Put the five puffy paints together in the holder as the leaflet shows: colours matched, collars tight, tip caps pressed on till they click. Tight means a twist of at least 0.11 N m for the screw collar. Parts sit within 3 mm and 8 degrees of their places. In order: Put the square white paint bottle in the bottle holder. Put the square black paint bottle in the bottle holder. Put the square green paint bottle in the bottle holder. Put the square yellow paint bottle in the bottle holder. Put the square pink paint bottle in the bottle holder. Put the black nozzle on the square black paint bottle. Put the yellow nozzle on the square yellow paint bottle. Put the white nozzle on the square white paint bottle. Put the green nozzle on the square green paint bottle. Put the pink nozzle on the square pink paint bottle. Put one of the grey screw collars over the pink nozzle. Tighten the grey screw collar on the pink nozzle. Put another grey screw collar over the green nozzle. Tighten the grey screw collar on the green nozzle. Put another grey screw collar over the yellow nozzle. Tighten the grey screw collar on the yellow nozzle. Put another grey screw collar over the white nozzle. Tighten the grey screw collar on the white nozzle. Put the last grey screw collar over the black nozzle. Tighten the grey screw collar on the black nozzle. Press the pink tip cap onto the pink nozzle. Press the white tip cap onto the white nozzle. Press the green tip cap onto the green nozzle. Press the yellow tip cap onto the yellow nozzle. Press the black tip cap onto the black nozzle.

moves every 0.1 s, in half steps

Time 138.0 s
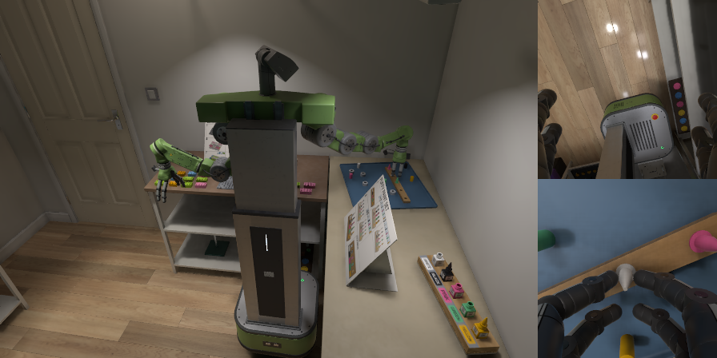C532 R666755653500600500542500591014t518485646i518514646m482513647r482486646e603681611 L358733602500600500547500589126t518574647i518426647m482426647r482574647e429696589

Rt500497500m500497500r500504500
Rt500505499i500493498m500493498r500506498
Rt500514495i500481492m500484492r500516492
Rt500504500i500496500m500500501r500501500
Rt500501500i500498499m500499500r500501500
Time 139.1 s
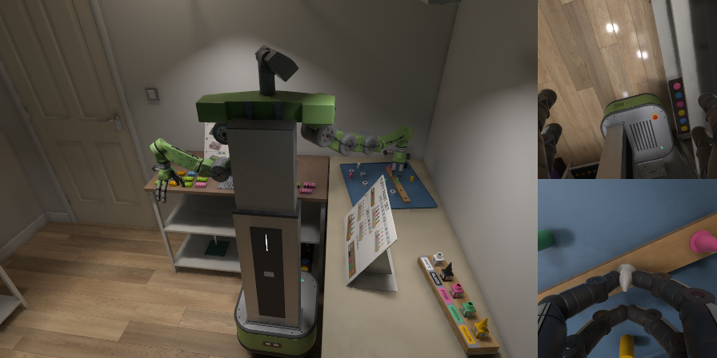C532 R666755653500600500542500591007t518488646i518511645m482505645r482495644e603681611 L358733602500600500547500589126t518574647i518426647m482426647r482574647e429696589

R498494499t500518491
R498480499
R498460499
R499434497
R499412497
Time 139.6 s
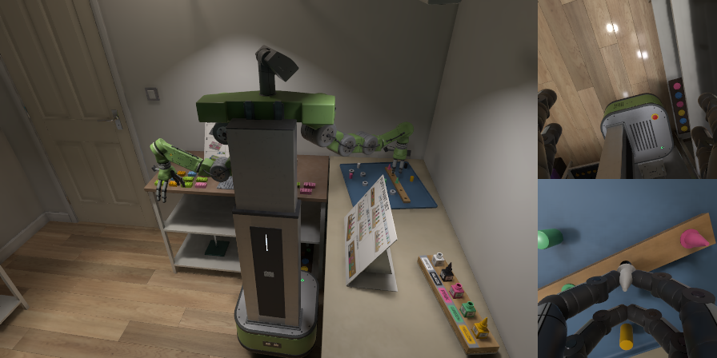C532 R667748654501600500542500591007t518488646i518511645m482505645r482495645e602681611 L358733602500600500547500589126t518574647i518426647m482426647r482574647e429696589

R497408497
R497416497
R498436499499500502500
R498458499
R499480497
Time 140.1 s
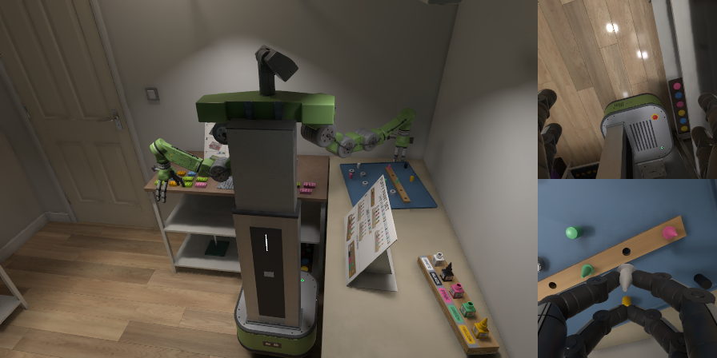C532 R666730653500600500542500591007t518488646i518511645m482505645r482495645e602676611 L358733602500600500547500589126t518574647i518426647m482426647r482574647e429696589

hold
hold
hold
B499501496
R496498499 B496506484
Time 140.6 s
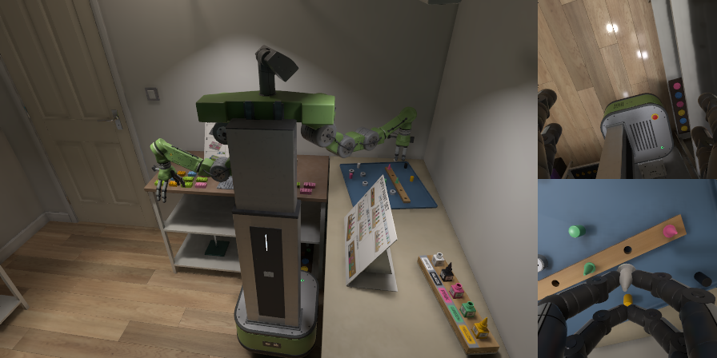C532 R667729652500600500542500591007t518488646i518511645m482505645r482495645e603675611 L358733603500600500547500588126t518574647i518426647m482426647r482574647e429696589

B491512466
B487518449
B484522437
B483525432
B483525431
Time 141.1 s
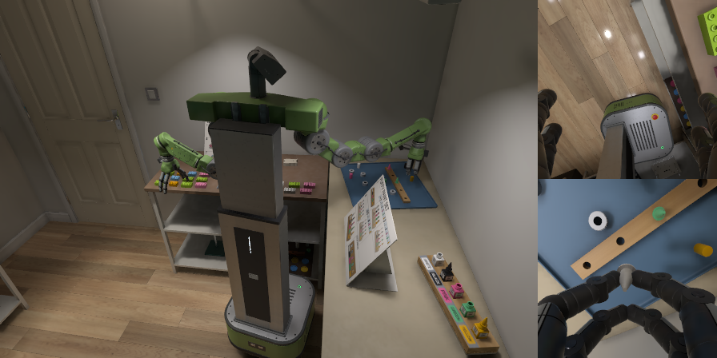C532 R670729610500600500559500580007t518488646i518511645m482505645r482495645e600676585 L357733622500600501564500577126t518574647i518426647m482426647r482574647e425696595

B484523436
B487518446
B491513462
B495507480
hold
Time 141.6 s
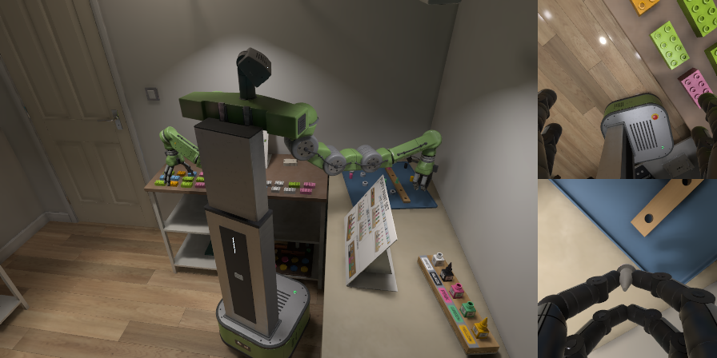C532 R667729580500600500570500571007t518488646i518511645m482505645r482495645e593676562 L360733637500600500574500567126t518574647i518426647m482426647r482574647e423696601

hold
hold
hold
hold
hold
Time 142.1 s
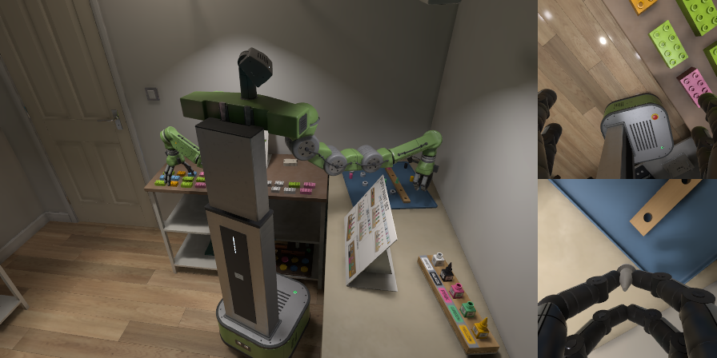C532 R668729580500600500570500571007t518488646i518511645m482505645r482495645e593676562 L360733637500600500574500567126t518574647i518426647m482426647r482574647e423696601

R496490500e500492500 L498494500e500494500
R498478500e500478500 L498480500e500478500
R498462500e500462500 L498464500e500462500
R498454498e500456500 L498456498e500456500
R498456498e500458500 L498460498e500460500
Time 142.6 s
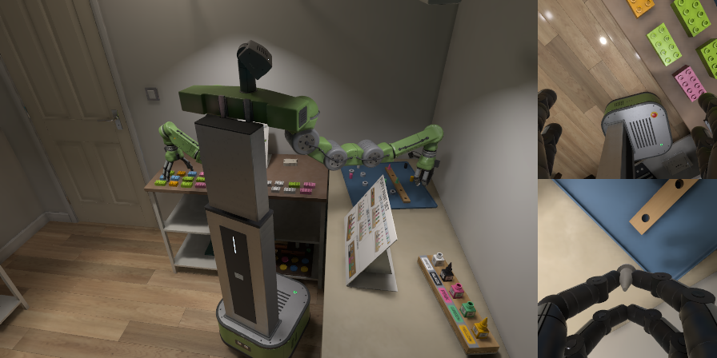C532 R668721580500600500570500571007t518488646i518511645m482505645r482495645e593669562 L360726637500600500574500567126t518574647i518426647m482426647r482574647e423690601

R496470498e500472500 L498472498e500472500
hold
L498498500
hold
hold
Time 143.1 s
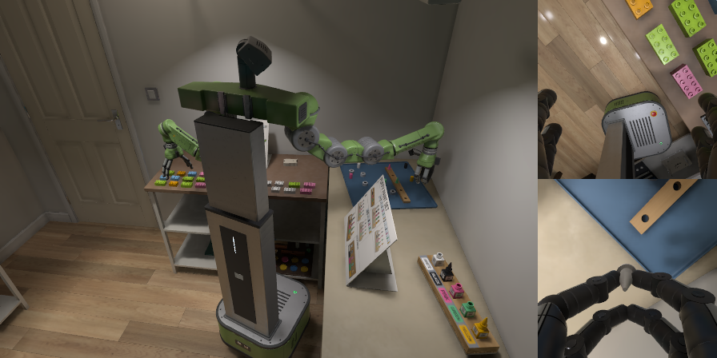C532 R667719580500600500570500571007t518488646i518511645m482505645r482495645e593666562 L360723637500600500574500567126t518574647i518426647m482426647r482574647e423686601

hold
R496498478
R492500454500498500500
R488502420500490500500
R484502394500482500500
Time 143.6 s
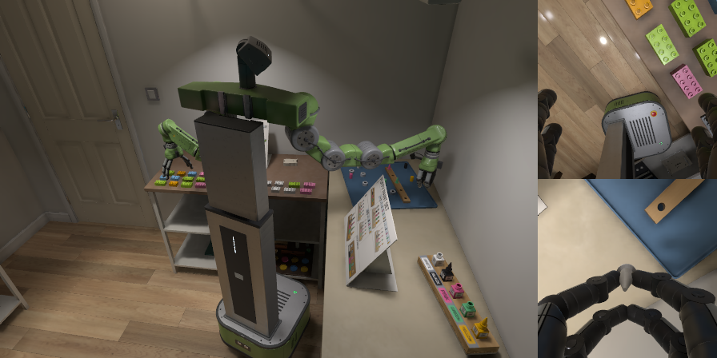C532 R666719569500600500567500574007t518488646i518511645m482505645r482495645e591669558 L360723637500600500574500567126t518574647i518426647m482426647r482574647e423686601

R483504374498474500500
R483504370498468500500
R483504370498462500500
R483504368498462500500
R481504368498462500500
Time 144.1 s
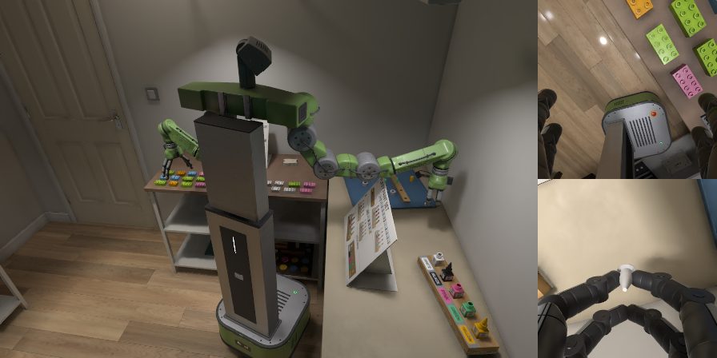C532 R662721536501600499542500591007t518488646i518511645m482505645r482495645e586674542 L360723637500600500574500567126t518574647i518426647m482426647r482574647e423686601

R483504368496462500500
R483504370496462500500
R481506370496462502500t500519490i500475487r500523486
R481504370498464500500
R483504370498466500500
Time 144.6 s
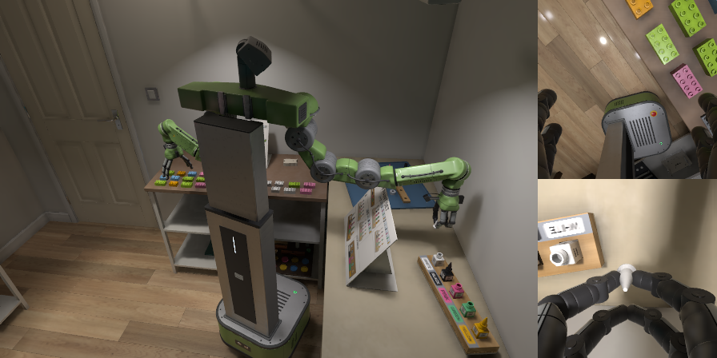C532 R657723502501600498510501600007t518488646i518511645m482505645r482495644e583672527 L360723637500600501574500567126t518574647i518426647m482426647r482574647e423686601

R485508380498474500500e500480444
R484514394496482500500e502482450
R488524426e498494466
R492532456
R496536482
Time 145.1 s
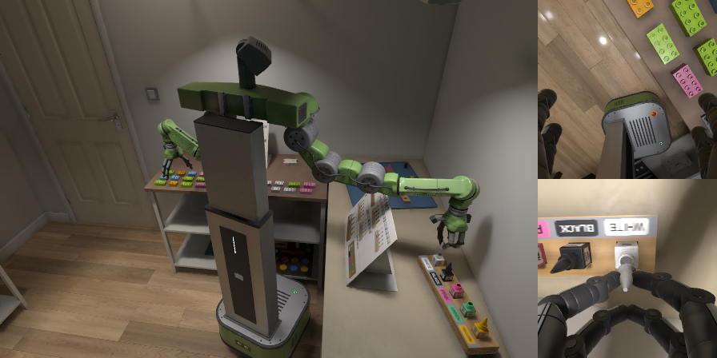C532 R654728482501600498499503600007t518489645i518511645m482505645r482495644e583670516 L360723637500600501574500567126t518574647i518426647m482426647r482574647e423686601

R498534496
R500520502500500498500
R500506502
hold
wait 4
R498498502
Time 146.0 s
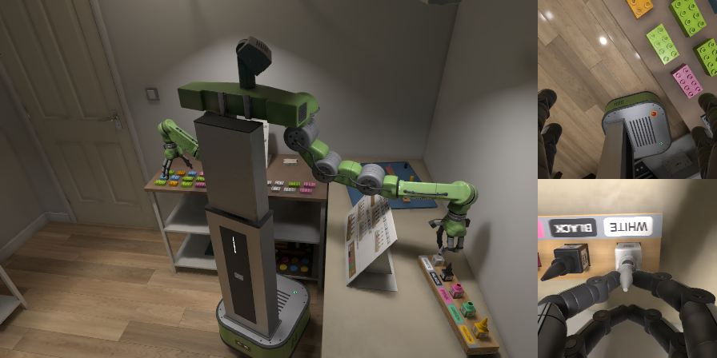C532 R655733482502600497499503600007t518489645i518511645m482505645r482495644e583672515 L360723637500600501574500567126t518574647i518426647m482426647r482574647e423686601

hold
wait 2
R496500502
R494502502
R494504500
R498506500
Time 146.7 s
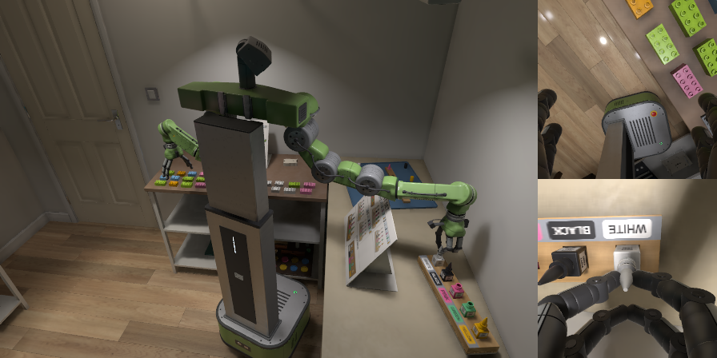C532 R654734482502600497499503600007t518489645i518511645m482505645r482495644e583672516 L360723637500600501574500567126t518574647i518426647m482426647r482574647e423686601

R498508500
R498510500
R498510500
R498510500
R498506502
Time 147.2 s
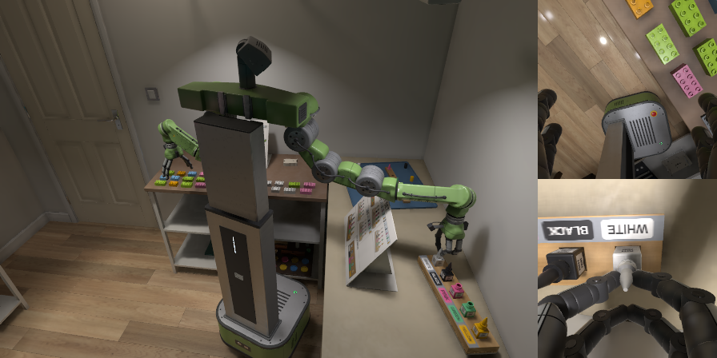C532 R654737482502600497499503600006t518489645i518511645m482505645r482495644e583673516 L360723637500600501574500567126t518574647i518426647m482426647r482574647e423686601

hold
hold
hold
R498500500t500510496i500487495m500487494r500512494
R498498500t500500501i500499500m500499500r500501500
Rt500499500i500501500m500501500r500499500
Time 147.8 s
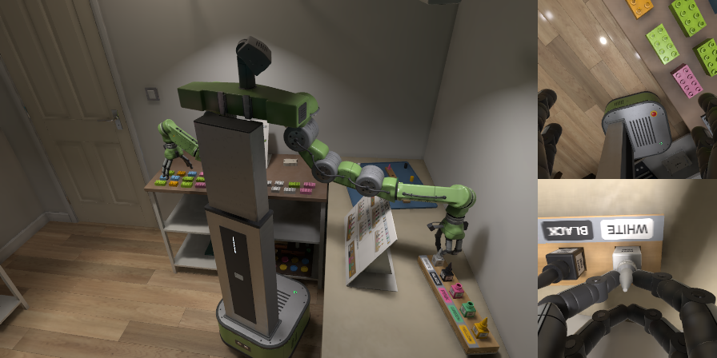C532 R654736482502600497499503600009t518487646i518512646m482506645r482493645e583673516 L360723637500600501574500567126t518574647i518426647m482426647r482574647e423686601

R498498500t500499500i500501500m500501500r500499500
Rt500498499i500502499m500502499r500498499
Rt500498499i500502499m500502499
Rt500496500i500504500m500503500r500497500
Rt500497500m500505501r500495501
R498492502t500499500m500508501r500493501
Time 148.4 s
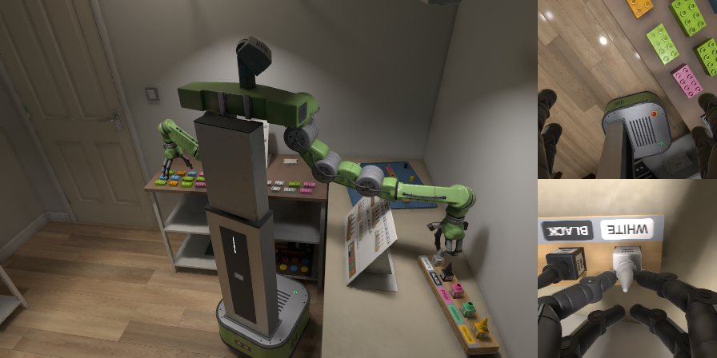C532 R654736482502600497499503600018t518483646i518516645m482511645r482489645e583673516 L360723637500600501574500567126t518574647i518426647m482426647r482574647e423686601

R498474502t500500501i500502501m500507501r500493501
R498454502t500500501m500506501r500495501
R500436504r500497501
R500430514t500497500i500503501m500505501r500496501
R502442548t500496500r500496501
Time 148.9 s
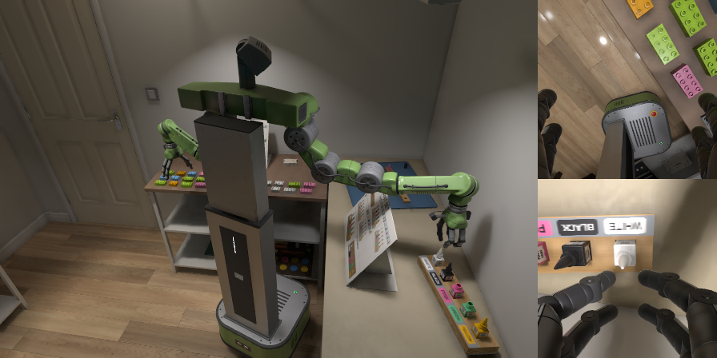C532 R654723484502600497499503600022t518481647i518519647m482519647r482482646e583670516 L360723637500600501574500567126t518574647i518426647m482426647r482574647e423686601

R504462584502502502500t500497500i500503500
R507482614502506502500r500498500
R511494628500508500500
R511504636500510500500
R509504636502512500500
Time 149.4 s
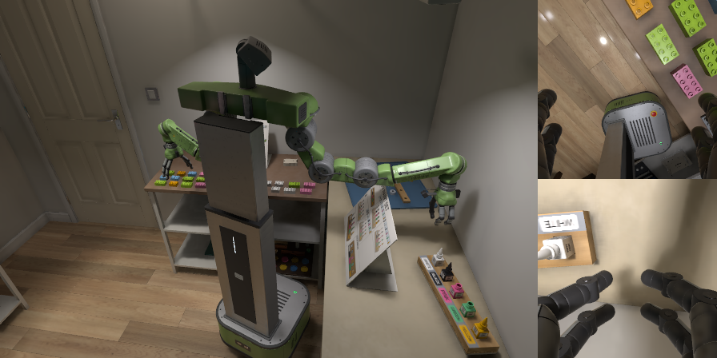C532 R657721514502600497505503600026t518479647i518521646m482520647r482479647e582673530 L360723637500600500574500567126t518574647i518426647m482426647r482574647e423686601

R509504636502512502500
R507504634502510500500
R509504632502510500500
R509506632502510500500
R509504630502510500500
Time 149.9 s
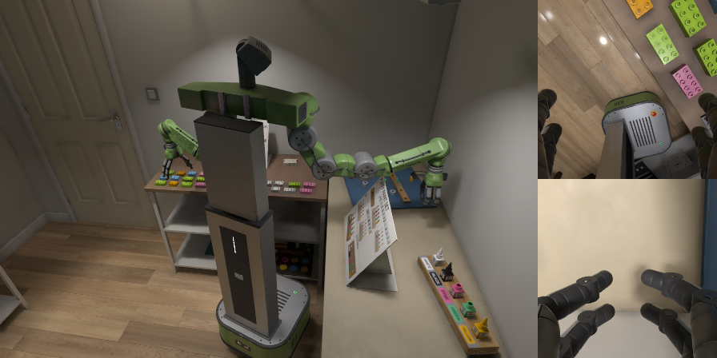C532 R661722549501600497515503599026t518479647i518521646m482521647r482479647e584675545 L360723637500600500574500567126t518574647i518426647m482426647r482574647e423686601

R507506620e512492556
R506508596502504498500e508490546
R502512570
R500520536
R500526512
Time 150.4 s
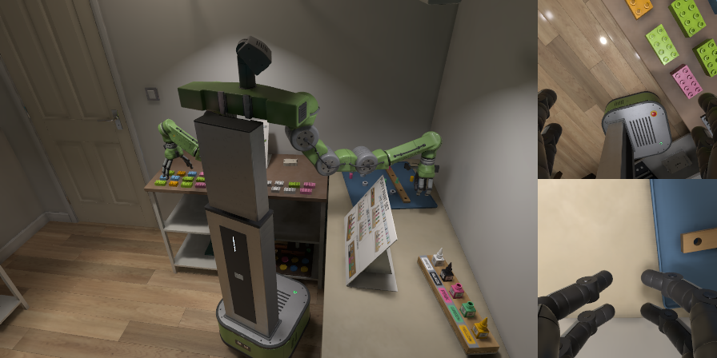C532 R662726568501600498518502598026t518479647i518521646m482521647r482479647e586674556 L360723637500600500574500567126t518574647i518426647m482426647r482574647e423686601

R498520498
hold
hold
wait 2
R498498498
R498498496
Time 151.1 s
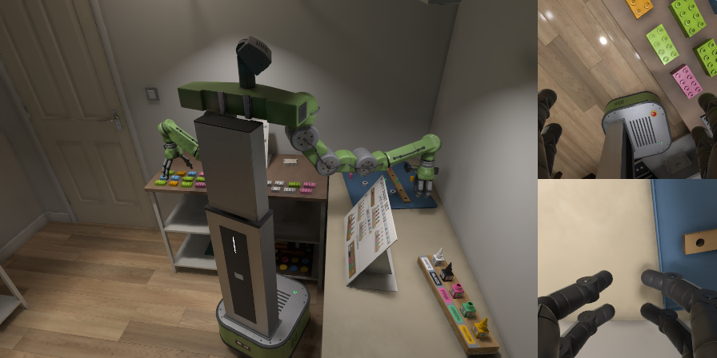C532 R662728568502600498518502598026t518479647i518521646m482521647r482479647e586675556 L360723637500600500574500567126t518574647i518426647m482426647r482574647e423686601

hold
hold
hold
B500500501
B502497509
B507491525
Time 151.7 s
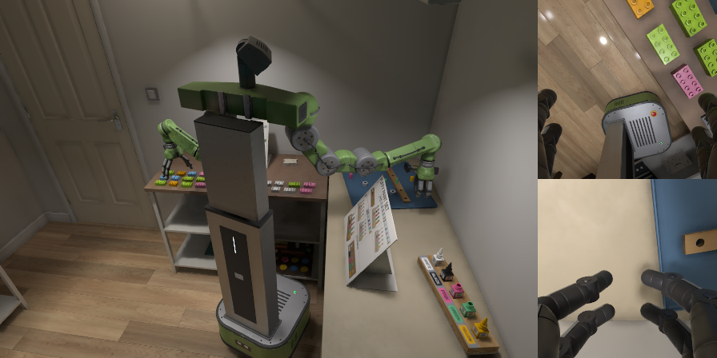C532 R662728569502600498517501599026t518479647i518521646m482521647r482479647e586675556 L360723636500600500573500568126t518574647i518426647m482426647r482574647e423686601

B512484543
B515479557
B517476566
B519475569
B518477565
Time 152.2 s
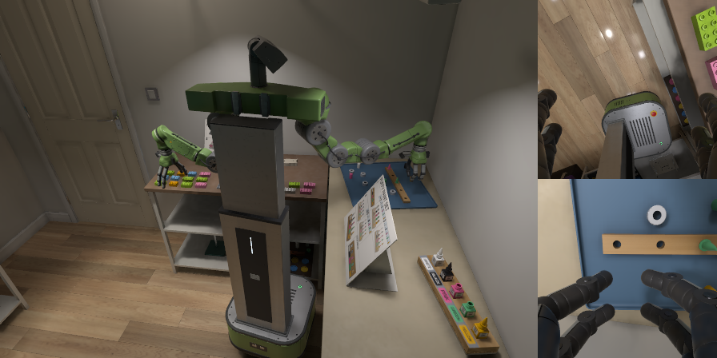C532 R668728609502600499497501600026t518479647i518521646m482521647r482479647e596675582 L358723615500600500559500581126t518574647i518426647m482426647r482574647e427686593

B515481556
B511486542
B506491525
hold
hold
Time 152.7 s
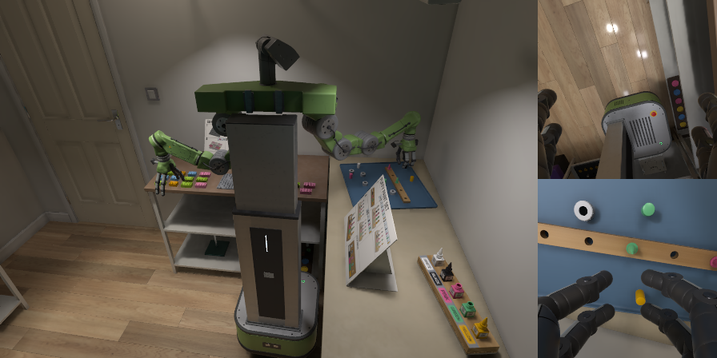C532 R667728636502600498484502599026t518479647i518521646m482521647r482479647e598675599 L359723602500600500548500588126t518574647i518426647m482426647r482574647e429686588

hold
hold
hold
hold
hold
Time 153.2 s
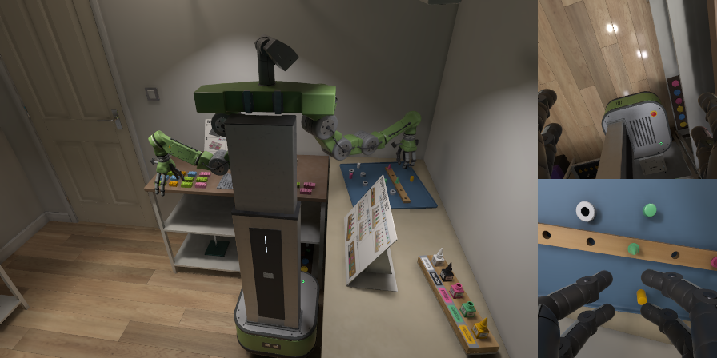C532 R667728635502600499484502599026t518479647i518521646m482521647r482479647e599675599 L359723602500600500548500588126t518574647i518426647m482426647r482574647e430686588

hold
hold
R496516501
R496536505502498501500
R495560507501498503500
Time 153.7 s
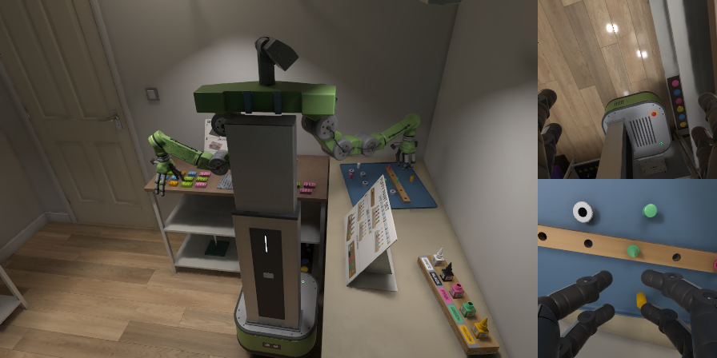C532 R667732636502600499484501599026t518479647i518521646m482521647r482479647e599676599 L359723602500600500548500588126t518574647i518426647m482426647r482574647e430686588

R495568509503498503500
R494558506
R495538502502498501500
R497516501
R498504499
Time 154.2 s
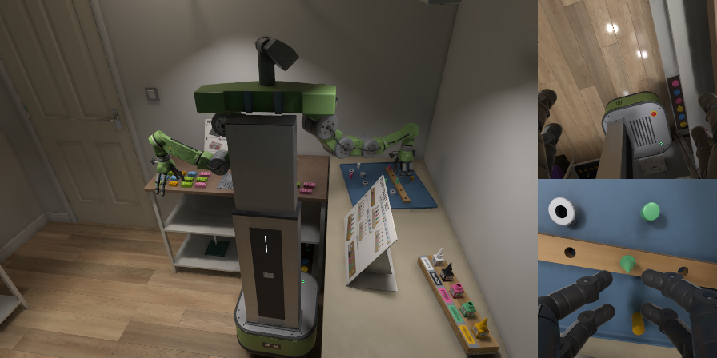C532 R666744637500600500482500598026t518479647i518521646m482521647r482479647e599679599 L359723602500600500548500588126t518574647i518426647m482426647r482574647e430686588

hold
hold
R498510499t500501500i500499500m500498500r500501500
R498524499t500506498i500491497m500490497r500509497
R498536499t500502500i500498500m500498500r500502500
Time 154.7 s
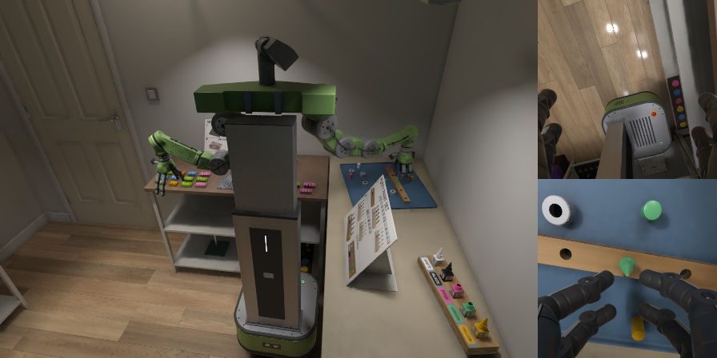C532 R666748637500600500482500598019t518482646i518517645m482516646r482483645e599680599 L359723602500600500548500588126t518574647i518426647m482426647r482574647e430686588

R498540499t500504499i500495499m500495498r500505499
R498536499t500508497i500489496m500488495r500511496
R498526499t500503501i500498501m500497501r500503501
R499512497t500502501i500499502r500501502
Rt500495502i500506503m500502503r500499503
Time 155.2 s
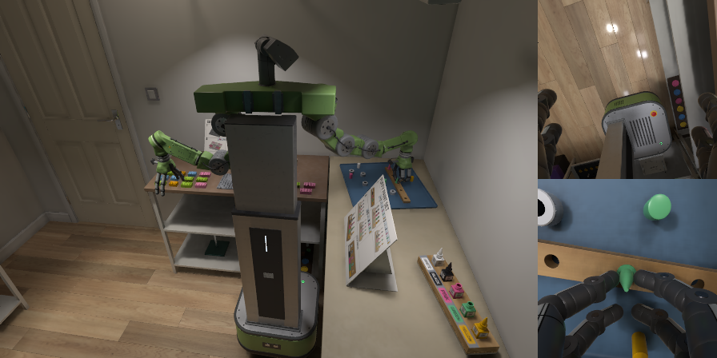C532 R666755637500600500482500598012t518486646i518514646m482512646r482487646e600681600 L359723602500600500548500588126t518574647i518426647m482426647r482574647e430686588

Rt500499500i500501500
Rt500509497i500488495m500488495r500512495
Rt500518493i500477489m500479489r500521489
Rt500500501i500501501m500500501r500500501
Rt500504498i500493497m500495498r500506498
